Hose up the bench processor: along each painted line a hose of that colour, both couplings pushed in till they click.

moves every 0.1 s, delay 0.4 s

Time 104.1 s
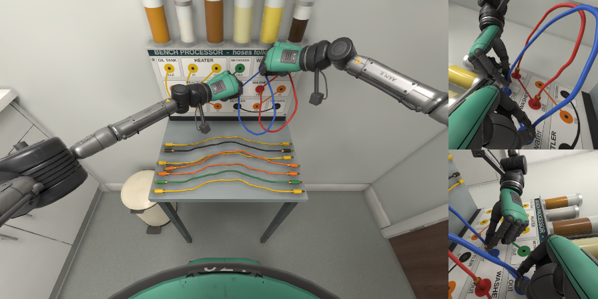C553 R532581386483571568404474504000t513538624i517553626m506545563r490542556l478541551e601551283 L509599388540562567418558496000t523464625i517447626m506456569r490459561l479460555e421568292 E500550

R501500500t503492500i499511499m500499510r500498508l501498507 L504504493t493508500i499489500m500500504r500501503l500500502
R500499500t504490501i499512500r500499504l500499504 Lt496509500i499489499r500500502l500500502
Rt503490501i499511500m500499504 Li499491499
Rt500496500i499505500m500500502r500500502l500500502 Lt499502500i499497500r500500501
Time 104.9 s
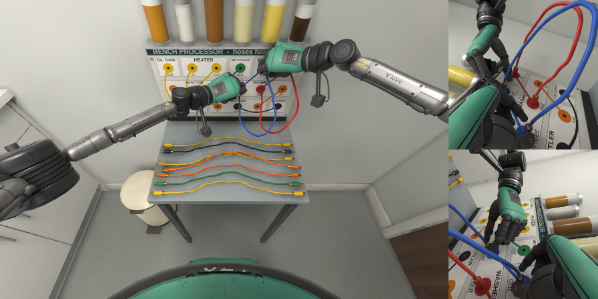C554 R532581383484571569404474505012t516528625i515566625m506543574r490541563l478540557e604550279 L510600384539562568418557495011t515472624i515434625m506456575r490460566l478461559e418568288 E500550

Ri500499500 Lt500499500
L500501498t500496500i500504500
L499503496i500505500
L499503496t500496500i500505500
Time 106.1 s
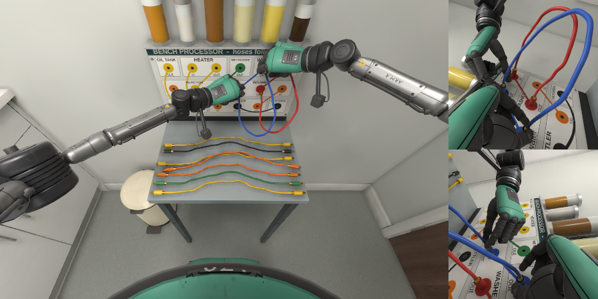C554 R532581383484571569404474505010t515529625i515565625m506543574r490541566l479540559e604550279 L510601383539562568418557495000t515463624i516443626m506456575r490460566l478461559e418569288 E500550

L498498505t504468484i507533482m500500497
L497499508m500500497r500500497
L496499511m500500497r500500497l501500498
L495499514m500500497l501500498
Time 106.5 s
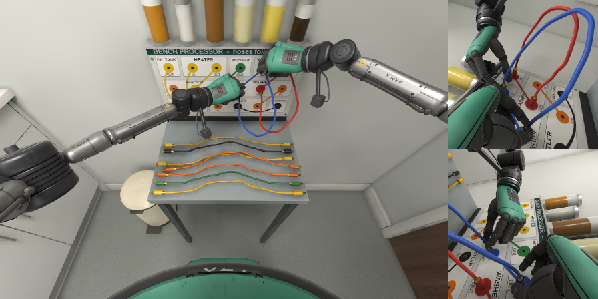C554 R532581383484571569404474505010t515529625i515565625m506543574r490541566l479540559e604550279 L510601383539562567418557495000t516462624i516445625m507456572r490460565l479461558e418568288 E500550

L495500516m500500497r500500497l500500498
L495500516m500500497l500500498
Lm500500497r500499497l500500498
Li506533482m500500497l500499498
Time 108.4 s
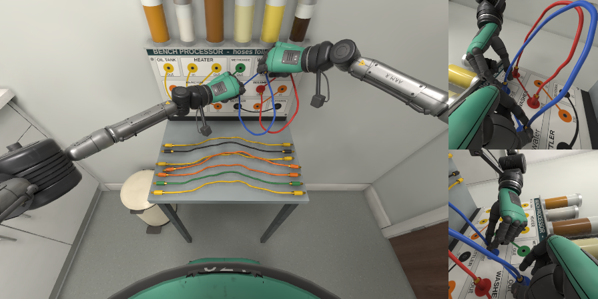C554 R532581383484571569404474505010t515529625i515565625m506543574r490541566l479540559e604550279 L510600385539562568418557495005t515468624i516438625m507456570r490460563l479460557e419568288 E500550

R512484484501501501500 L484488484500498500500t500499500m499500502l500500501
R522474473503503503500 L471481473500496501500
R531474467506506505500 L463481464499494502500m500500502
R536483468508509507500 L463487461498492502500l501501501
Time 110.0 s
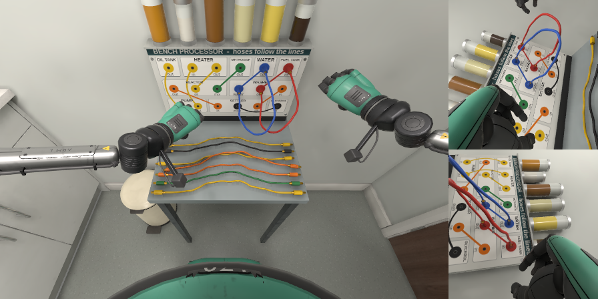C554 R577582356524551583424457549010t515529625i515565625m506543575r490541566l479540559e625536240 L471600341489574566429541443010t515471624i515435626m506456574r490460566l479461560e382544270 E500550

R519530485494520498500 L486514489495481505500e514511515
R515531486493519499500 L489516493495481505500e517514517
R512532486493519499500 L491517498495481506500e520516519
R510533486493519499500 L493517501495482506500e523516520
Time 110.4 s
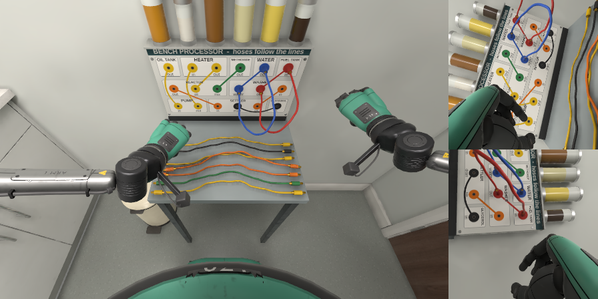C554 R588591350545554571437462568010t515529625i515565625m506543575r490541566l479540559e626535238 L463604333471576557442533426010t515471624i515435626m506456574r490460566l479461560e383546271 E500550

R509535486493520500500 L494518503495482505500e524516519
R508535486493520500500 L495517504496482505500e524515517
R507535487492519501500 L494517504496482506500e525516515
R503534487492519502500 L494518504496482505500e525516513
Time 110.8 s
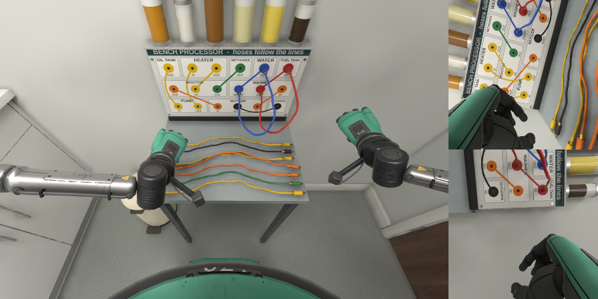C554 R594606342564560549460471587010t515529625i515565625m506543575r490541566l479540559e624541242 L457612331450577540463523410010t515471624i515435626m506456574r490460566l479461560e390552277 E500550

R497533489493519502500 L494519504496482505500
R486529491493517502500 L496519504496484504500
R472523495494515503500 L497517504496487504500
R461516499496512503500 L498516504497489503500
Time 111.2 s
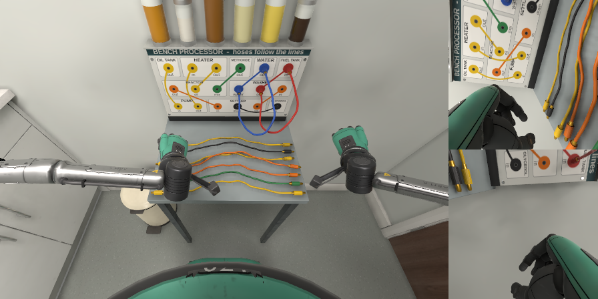C554 R597619337572564527482479596010t515529625i515565625m506543575r490541566l479540559e621550249 L455618331439575524483517403010t515471624i515435626m506456574r490460566l479461560e400558283 E500550

R454510502497508502500 L499513503498492502500
R452506503498506501500 L500512503499494502500
R451504504498505501500e466522527 L500511503499495502500
R452505504498506501500e464520526 L501511503499495501500
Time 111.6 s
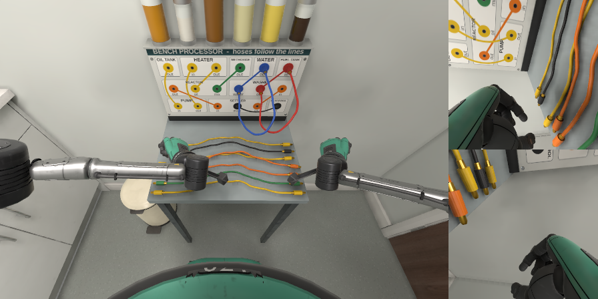C554 R586629334573569505505487599010t515529625i515565625m506543575r490541566l479540559e612561259 L453626332431572505504511401010t515471624i515435626m506456574r490460566l479461560e408564286 E500550

R452505505498506501500e462518524 L500511502499495501500
R459504503499505502500 L500509502499496501500
R476502502499502501500 L500505501
R493500500
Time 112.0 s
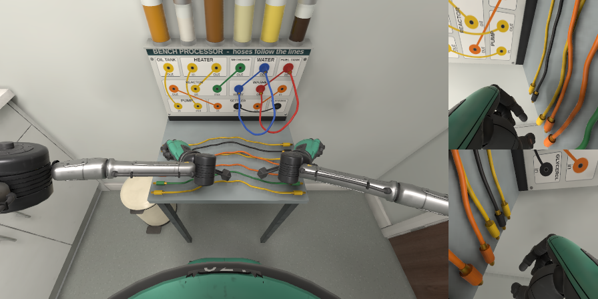C554 R569631335572569498512490599010t515529625i515565625m506543575r490541566l479540559e599571269 L453630333430571500510509401010t515471624i515435626m506456574r490460566l479461560e413567286 E500550

hold
hold
R500507500 L499506501500498500500t500499500i500502500
R499514500501500500500 L498513501500496500500t501497499i501504499
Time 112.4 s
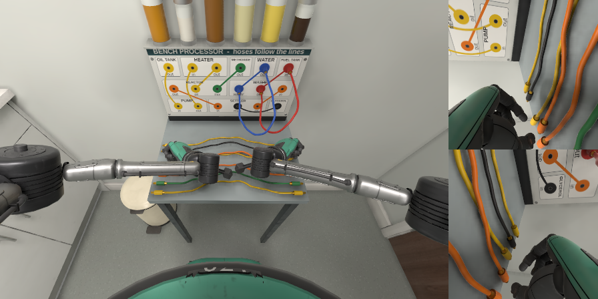C554 R558633336571570494516492598010t515529625i515565625m506543575r490541566l479540559e590575274 L453633334429570496514509401010t515471624i515435626m506456574r490460566l479461560e415568287 E500550

R499516499 L499515501t501489497i502512497m500500498r500500498l500499498
R500512500 L500511500t500498500i500502500m500500499r500500499l500500499
R501508500 L500508500t501493498i501507498m500500498r500500498l500500499
R500505500 L500506500t499504502i499495502m500500501r500500501l500500501
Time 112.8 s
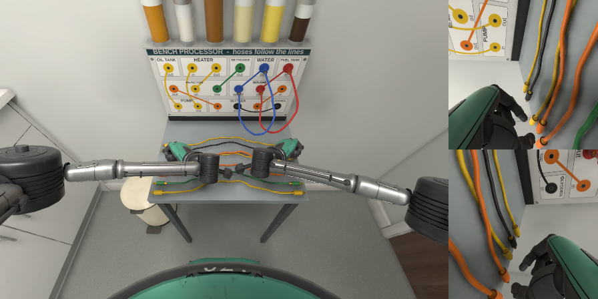C554 R558635336571570495516492598010t515529625i515565625m506543575r490541566l479540559e590576274 L453635334429570494516508402008t515470624i515437625m506456574r490460566l479461560e416570286 E500550

R500503500 L500503500
R500501500 Lt500505502i499494502
Li499497500
hold
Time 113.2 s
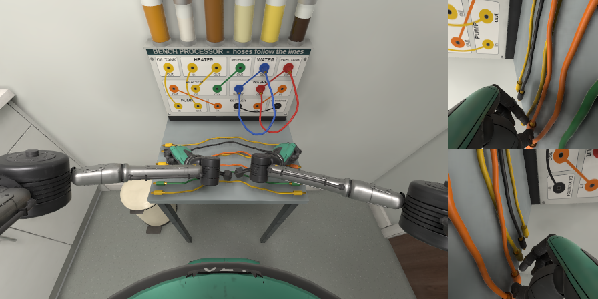C554 R558639336571570495516491598010t515529625i515565625m506543575r490541566l479540559e588577273 L453639334429570494517509402002t515466624i516441625m506456573r490460565l479461559e418571286 E500550

hold
L500500501t501503500i500498500
L499500503
R500500500 L499500504
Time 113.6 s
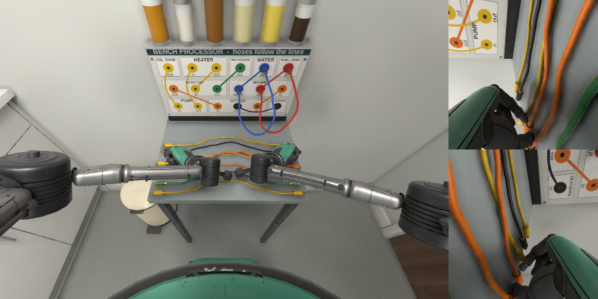C554 R558639336571570495516491598010t515529625i515565625m506543575r490541566l479540559e588577273 L453639334429570494517509402007t515469625i515438625m506456574r490460566l479461559e418571286 E500550

L499500503t500502499
R500501500 L501500499t500500499
L501500495e500498501
L502500493t500499500
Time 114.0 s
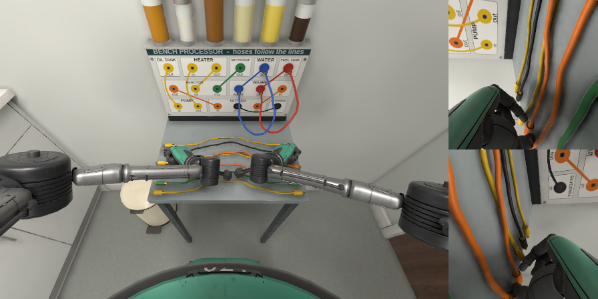C554 R558639336571570495516491598010t515529625i515565625m506543575r490541566l479540559e588577273 L452639335429570494517509402010t515472625i515437625m506456574r490460566l479461559e418571286 E500550

L501500493
L501501496
R500501500 L500501500
R500502500t501500500 L499502503
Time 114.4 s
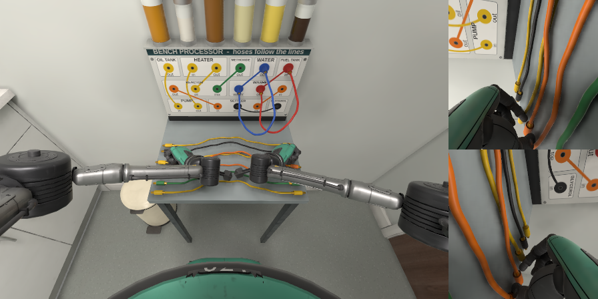C554 R558640336571570495516491598010t514529624i515565625m506543575r490541566l479540559e588577273 L453639334429570494517509402010t515472624i515436625m506456574r490460566l479461559e418571286 E500550

R500503500 L499502504
R500504499t502500500 L499504503
R501506500t503500500 L499506502
R501506500 Lt503499501
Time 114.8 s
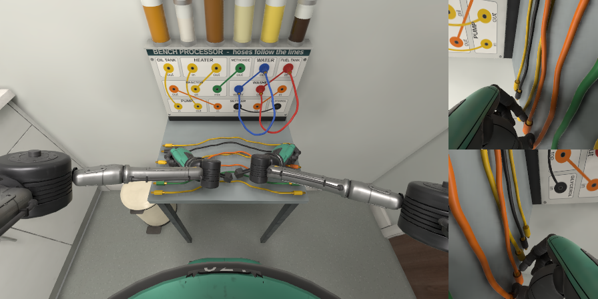C554 R558640336571570495516491598010t514529624i515565625m506543575r490541566l479540559e588578273 L453640333429570494517509402010t514471624i515436625m506456574r490460566l479461559e418571286 E500550

Rt505499500 Lt506499501
Rt506499501
Rt507498501 Lt508500501
hold
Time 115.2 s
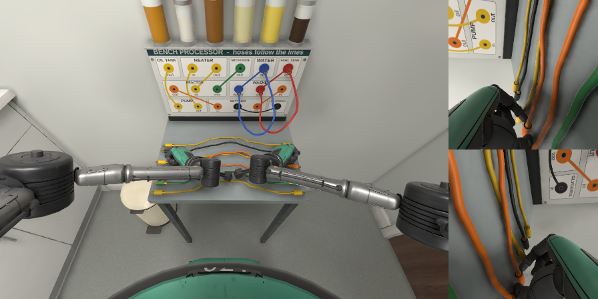C554 R558641337571570495516491598009t512530624i515564625m506543575r490541566l479540559e587578274 L453641334429570494517509402009t511471624i515436625m506456574r490460566l479461559e419572287 E500550

Rt505503501i501496500 Lt505494500i500505500
Rt504503501
Rt504504500i501496500 Lt504493500i500506500
Rt504506500i500495500 Lt504494500i501507500
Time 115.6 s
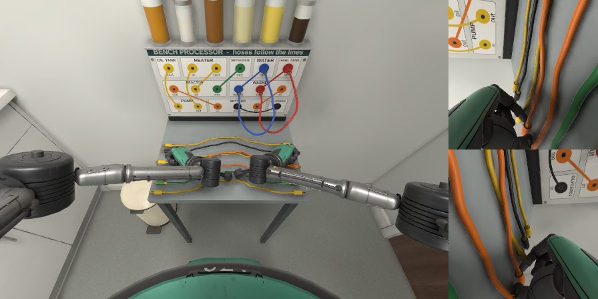C554 R558641337571570495516490598008t512530624i515564625m506543575r490541566l479540559e587578274 L453640334429570494517509402009t511470624i515436625m506456574r490460566l479461559e419572287 E500550

Lt504494500i501507500
Rt504505500i501494500 Lt504497500i501504499
Rt504504499i501494498 L499505500t504488496i502512495m500500499r500500499l500500499
Rt505513496i503486495m500500497r500500498l500500498 Lt505480492i504521491m500500497r500500497l500500497
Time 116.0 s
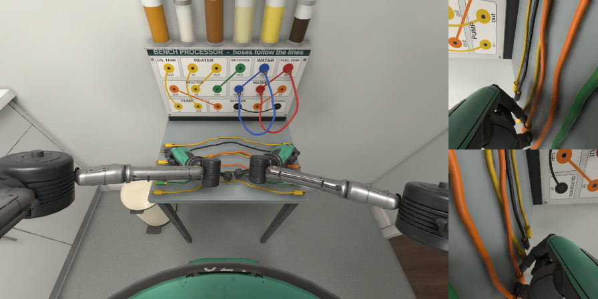C554 R558641337571570495516491598005t511533624i515561626m506543575r490541566l479540559e587578274 L453640335429570494517509402003t511466625i515440626m506456574r490460566l479461559e419572287 E500550

Rt505522491i504478490r500500497 Lt506475490i505527488l501500497
Rt506523491i505475489m500500497l500500497 Lm500500497r500500497
Rm500500497r500500497 Lm500500497r500500497l501499498
Rm500500497r500500497l501500498 Lm500500497l501500498
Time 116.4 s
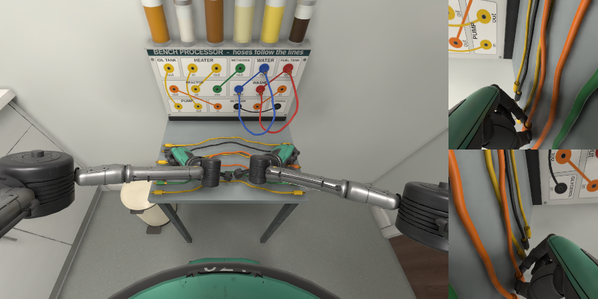C554 R558641337571570496516490598001t512535624i516560626m506544574r490541566l479540559e587578274 L453640335429570494517509402000t512463624i515440626m506456573r490460565l478461558e419572287 E500550

Rt505522491m500500497r500500497l501501498 Lm500500497r500500497l500500498
Ri505475489m500500497r500500497l500501498 Lm500500497r500500497l500500498
hold
Rt505521492i505476490m500500497r500501497l500500498 Lt505478491i505526489m500500497r500499497l500499498
Rt504519493i504477491m500500497e500508491 Lt504480492i504524490m500500497l500499498
R501505498498500501500t504518493i504479491m500500497r500501498l500501498e498517482 Lt504481493i504523491
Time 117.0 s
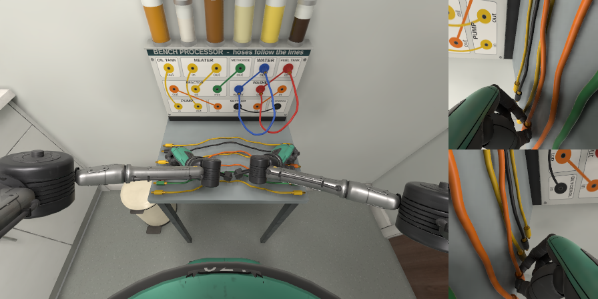C554 R558641337571570496516490598000t512537624i516559626m507544569r490541561l479540555e587578274 L453640335429570495517510402000t512463624i516441626m506456568r490460560l479460554e419572287 E500550

Rt504517494i504479492m500500497r499501498l500501498e495522476 Lt504482493i504522491m500499498r499499499l500499499
Rt505517494i502480492m500501498e492523475 Lt505482493m500499498
Rt505516494r499501499e490522474 Li498519492r500498499
R500508499r500501499e487522474 Lt506484494
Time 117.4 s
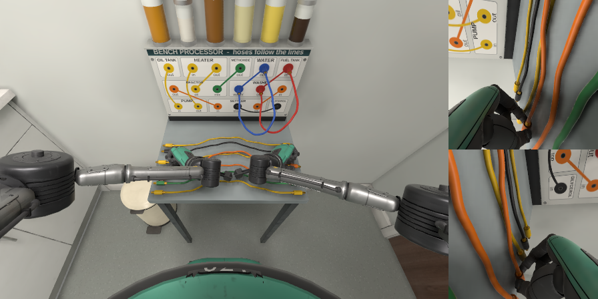C554 R558640337571570496516490598000t512537624i518559626m507544565r490541558l479541552e587581271 L452640335429570495517510402000t512463624i519441626m506456564r490459557l478459552e419571287 E500550

Ri501481492e485521473 Li496517493r500498499
R500507498e485518476 L501508498
R501502498e492511485 L499503498
R502493499 L498494498
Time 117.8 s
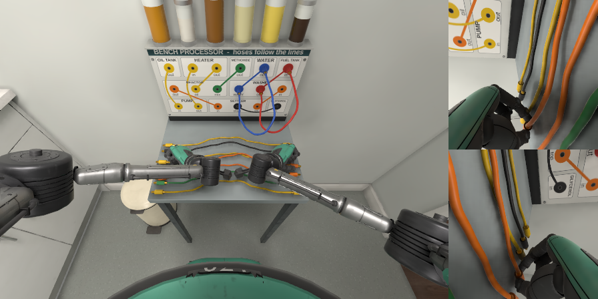C554 R558640337571570496516490598000t512537624i518559626m507545563r490542556l478542551e583589262 L453639335429570495517511402000t509462623i521443626m506455562r490458556l478458551e419571287 E500550

R501480499 L499480499
R499466500500498502500t503512496i503485495 L502465500500502499500t506487496i500515494
R499457498500494505500t503507498i502490497 L502457500500506497500t505492498i499510496e481478504
R500456497500490507500t502507498i501491497 L502455500500510494500e474475501
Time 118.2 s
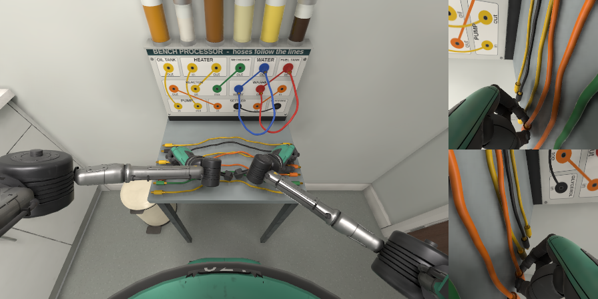C554 R558639336571570495515491598000t512537624i516559625m507545563r490543556l478542551e580594255 L453639334429570494517509402000t510463624i518442626m506455562r490457556l478458551e418571286 E500550

R501460496500487509500i501491497 L503459500500514493500i501510497m500500501e472475498
R502466496500485510500t502510497i502489497 L505466500500516492500t502489496i501512496
R503472497500484510500t501509498i501491498 L507473500500517492500t502488496i502512496
R503478497500484509500t501510497i501489497 L509478500500517492500t500491498i501510497
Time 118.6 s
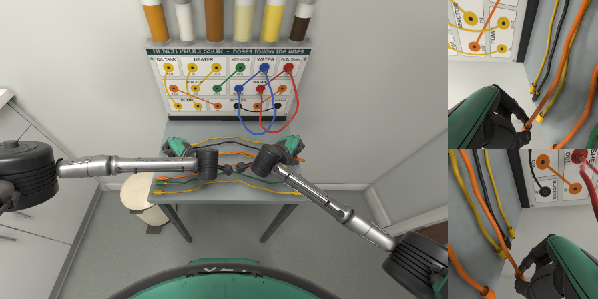C554 R557624336567574501508491599001t513536624i516559626m507545563r490543556l478542551e586591254 L454624334432573500510509401001t511465624i516442626m506455562r490457556l478458551e410564287 E500550

R503482498499484509500t501511497 L511482500500517493500i502510497r500500501
R504484498499484508500t502508498i502491497 L512484500500517494500
R504487499500484507500 L515487500500517494500
R504489499500484507500t502508498e529471487 L517489500500518494500
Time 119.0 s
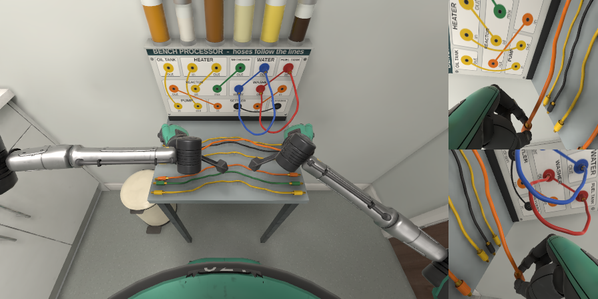C554 R557612335553583516485491598001t512536624i516559626m507545563r490543556l478542551e598585249 L457611335444581516485509402001t511465624i516442626m506455563r490457556l478458551e400556284 E500550

R504491499500484506500t501509497r500500501 L520490500501518495500
R504492500501484505500t501510497i501491497 L522492500501517495500e494491498
R504494500502484505500t501509497i501492497 L524494500501517495500
R504494501502484505500i501491497 L525495500501517496500i501509497
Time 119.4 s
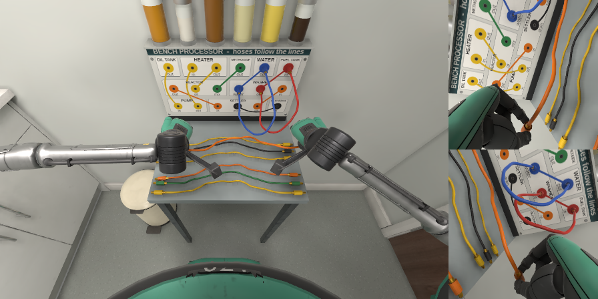C554 R558607334542587525467489594002t512535624i517559626m507545563r490543556l478542551e609575243 L463606335454585527465511407001t510465625i517442626m506455563r490457557l478458551e394552281 E500550

R504495501503483505500r500500499 L525496500502517496500
R504496501504483505500t503509497i501490497 L525498501502517496500t503490497
R504498501505483504500t503511497i501489496 L525500501503517496500t503488496i501511496
R503498501505484505500t504513496i502487496 L525502501503518496500t503487496i501513496
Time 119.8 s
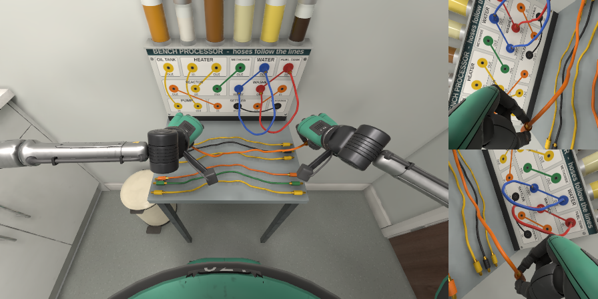C554 R559604334529589534447485584001t511536624i517559626m507545563r490543557l478542551e618562239 L473604336467586538444515418001t509465624i517442626m506455563r490457557l478458551e392549280 E500550

R503500501506484505500t504515495i502486495 L524505500504518495500t504485495i502515494r500500499
R503501501507484506500t504517494i502484494 L522508501504517495500t504483495i503516494
R503503501509484507500t505518494 L521512501505516495500t504482494i503518493m500500499e501505499
R503503501511484508500i502484494 L520514501506515495500t505481493
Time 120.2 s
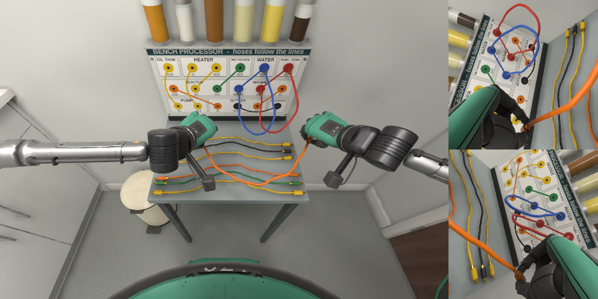C554 R559603335515588545431477568001t510536624i516558626m507545563r490543556l478541551e624547236 L484603336481586548428521434001t508465624i516442626m506455563r490457557l478458551e392550280 E500550

R503505501512485509500r500501500 L517516501507514494500t506482494
R503506502512487509500 L515518502508514493500
R502506505512488510500 L515519505509513492500
R501506509512488511500t505514496i502487495 L516520507509512491500
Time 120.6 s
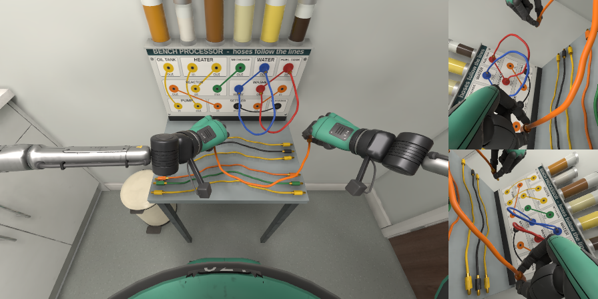C554 R560604336493581558420461545000t510536624i516558626m507545563r490543556l478541551e626539235 L494608337501582557416531456000t506464623i516444625m506455562r490457556l478458551e393552280 E500550

R500505514511489511500t505509498i501492498 L517519511509511491500
R498503520510490511500t505508498i501493498 L518519517509510491500
R497499532509492509500 L521517527507508493500t507484495i503515494
R495496543507494507500 L522516534506506494500t507483494i503517493
